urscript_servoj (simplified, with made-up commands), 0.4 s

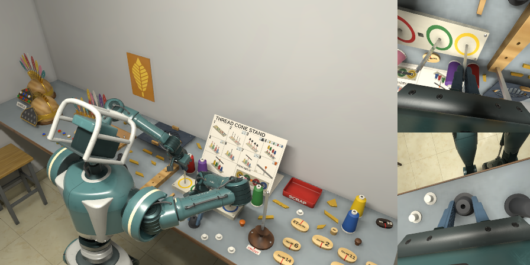R joints 98 41 -125 108 -69 72 -122, 324 -189 27, -43 1 -90, 3 100 -1, 36. L joints 112 7 -120 95 -91 60 -92, 494 -8 128, 36 0 -93, 1 100 0, 7. Torso joints 410. Base. Camera -440 -798 1204, 65 49 -58, 59 -81 -2
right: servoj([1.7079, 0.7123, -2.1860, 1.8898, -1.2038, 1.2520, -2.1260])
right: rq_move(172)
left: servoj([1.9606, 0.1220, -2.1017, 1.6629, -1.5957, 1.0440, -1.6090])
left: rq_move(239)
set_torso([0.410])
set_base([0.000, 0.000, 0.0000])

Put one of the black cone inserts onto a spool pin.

right: servoj([1.8828, 0.7695, -2.1130, 1.8931, -1.0543, 1.4406, -2.1586])
right: rq_move(252)
left: servoj([1.9725, 0.1308, -2.0906, 1.6661, -1.5803, 1.0520, -1.6213])
left: rq_move(204)
